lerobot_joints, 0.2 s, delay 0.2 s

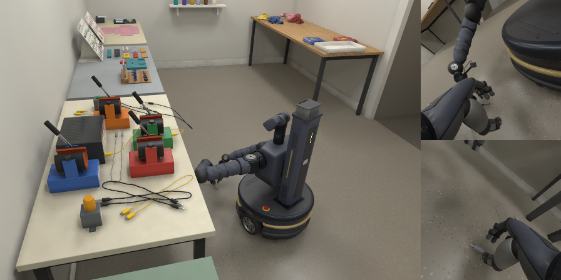R joints 56 3 -88 51 -80 42 128, 509 112 57, -10 6 -99, 11 99 5, 28, tips 15 25 124, 24 69 126, 6 68 125, -10 41 66, -21 39 60. L joints 82 72 -108 118 -71 43 132, 374 220 219, -11 -2 -99, -18 98 0, 49, tips 15 -15 124, 24 -79 125, 7 -79 125, -10 -40 66, -22 -39 59. Torso joints 49. Base. Camera -997 1495 1711, 65 -56 -52, -64 -77 4
{"right_j1.pos": 55.7, "right_j2.pos": 2.8, "right_j3.pos": -88.2, "right_j4.pos": 50.6, "right_j5.pos": -80.3, "right_j6.pos": 41.8, "right_j7.pos": 128.4, "right_grip.pos": 29, "right_thumb_x.pos": 14.6, "right_thumb_y.pos": 25.5, "right_thumb_z.pos": 124.0, "right_index_x.pos": 23.9, "right_index_y.pos": 68.7, "right_index_z.pos": 125.6, "right_middle_x.pos": 6.2, "right_middle_y.pos": 68.3, "right_middle_z.pos": 125.1, "right_ring_x.pos": -9.6, "right_ring_y.pos": 40.6, "right_ring_z.pos": 66.2, "right_little_x.pos": -21.2, "right_little_y.pos": 39.0, "right_little_z.pos": 59.8, "left_j1.pos": 82.3, "left_j2.pos": 72.3, "left_j3.pos": -108.2, "left_j4.pos": 118.1, "left_j5.pos": -71.0, "left_j6.pos": 43.1, "left_j7.pos": 131.8, "left_grip.pos": 51, "left_thumb_x.pos": 14.9, "left_thumb_y.pos": -14.9, "left_thumb_z.pos": 123.8, "left_index_x.pos": 24.0, "left_index_y.pos": -78.9, "left_index_z.pos": 125.1, "left_middle_x.pos": 6.6, "left_middle_y.pos": -79.2, "left_middle_z.pos": 125.1, "left_ring_x.pos": -10.0, "left_ring_y.pos": -40.3, "left_ring_z.pos": 65.8, "left_little_x.pos": -21.7, "left_little_y.pos": -39.5, "left_little_z.pos": 59.3, "t1.pos": 49.4, "forward.pos": 0.0, "left.pos": 0.0, "turn_left.pos": 0.0}

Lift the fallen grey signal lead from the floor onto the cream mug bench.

{"right_j1.pos": 51.1, "right_j2.pos": -1.6, "right_j3.pos": -85.0, "right_j4.pos": 40.0, "right_j5.pos": -76.5, "right_j6.pos": 42.8, "right_j7.pos": 115.4, "right_grip.pos": 30, "right_thumb_x.pos": 14.6, "right_thumb_y.pos": 24.7, "right_thumb_z.pos": 124.3, "right_index_x.pos": 23.8, "right_index_y.pos": 68.7, "right_index_z.pos": 125.6, "right_middle_x.pos": 6.3, "right_middle_y.pos": 68.8, "right_middle_z.pos": 125.1, "right_ring_x.pos": -9.6, "right_ring_y.pos": 40.6, "right_ring_z.pos": 65.4, "right_little_x.pos": -20.7, "right_little_y.pos": 39.0, "right_little_z.pos": 59.2, "left_j1.pos": 82.3, "left_j2.pos": 72.3, "left_j3.pos": -108.2, "left_j4.pos": 118.0, "left_j5.pos": -71.0, "left_j6.pos": 43.0, "left_j7.pos": 131.7, "left_grip.pos": 51, "left_thumb_x.pos": 14.9, "left_thumb_y.pos": -14.8, "left_thumb_z.pos": 123.8, "left_index_x.pos": 23.9, "left_index_y.pos": -78.7, "left_index_z.pos": 125.1, "left_middle_x.pos": 6.6, "left_middle_y.pos": -78.9, "left_middle_z.pos": 125.1, "left_ring_x.pos": -10.0, "left_ring_y.pos": -39.9, "left_ring_z.pos": 66.2, "left_little_x.pos": -21.5, "left_little_y.pos": -39.5, "left_little_z.pos": 59.4, "t1.pos": 49.5, "forward.pos": 0.0, "left.pos": 0.0, "turn_left.pos": 0.0}
